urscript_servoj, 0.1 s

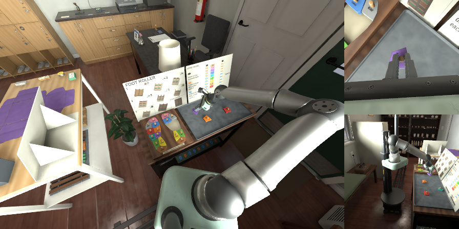R joints 52 61 69 112 -46 38 -45, 539 78 97, 10 47 -88, 98 -19 1, 11. Torso joints 491. Base. Head 10 54. Camera 4 162 733, 58 10 -81, 17 -99 0
servoj([0.9063, 1.0704, 1.1957, 1.9491, -0.7978, 0.6700, -0.7903])
rq_move(229)
set_torso([0.491])
set_base([0.000, 0.000, 0.0000])
set_head([0.1693, 0.9432])

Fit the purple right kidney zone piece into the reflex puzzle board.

servoj([0.8560, 1.1507, 1.2723, 1.9527, -0.8029, 0.8359, -1.0162])
rq_move(254)
set_base([0.000, 0.000, 0.0002])
